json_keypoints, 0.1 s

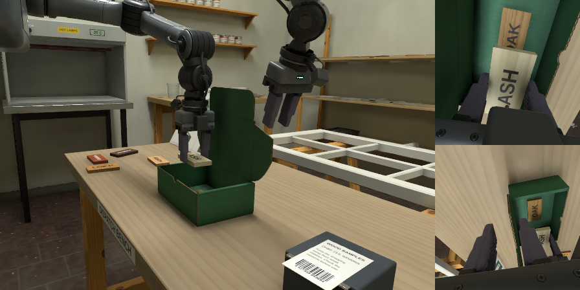R 557 -262 240, -2 35 -94, -100 -6 0, 34. L 456 -44 117, -1 0 -100, -100 -5 1, 51. Camera 124 -830 339, 44 87 -22, 89 -45 2
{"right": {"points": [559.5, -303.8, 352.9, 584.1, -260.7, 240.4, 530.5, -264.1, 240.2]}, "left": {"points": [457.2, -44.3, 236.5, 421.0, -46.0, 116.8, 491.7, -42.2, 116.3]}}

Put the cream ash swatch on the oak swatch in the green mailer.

{"right": {"points": [559.0, -303.8, 352.6, 583.7, -260.5, 240.2, 530.0, -263.9, 240.0]}, "left": {"points": [459.6, -84.8, 202.5, 428.4, -86.6, 82.7, 489.1, -82.7, 82.3]}}
